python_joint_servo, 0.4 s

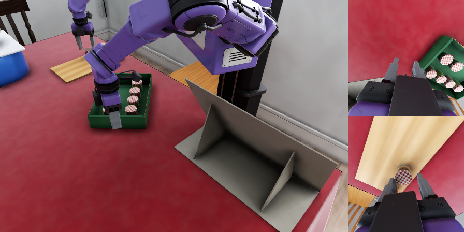R joints 131 54 4 81 -34 -59 -60, 481 -535 69, 0 0 -100, 93 -36 0, 60. L joints 127 28 38 112 -50 -60 77, 452 147 121, 0 0 -100, 0 -100 0, 40. Torso joints 740. Base. Camera 481 763 649, -26 -71 -66, -94 35 0
right.servo_j([2.289, 0.949, 0.070, 1.408, -0.594, -1.023, -1.048])
right.gripper.move(0.060)
left.servo_j([2.219, 0.489, 0.658, 1.961, -0.871, -1.049, 1.338])
left.gripper.move(0.040)
torso.move(0.740)
base.move(0.000, 0.000, 0.000)

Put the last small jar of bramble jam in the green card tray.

right.servo_j([2.157, 0.944, 0.121, 1.359, -0.598, -0.947, -1.088])
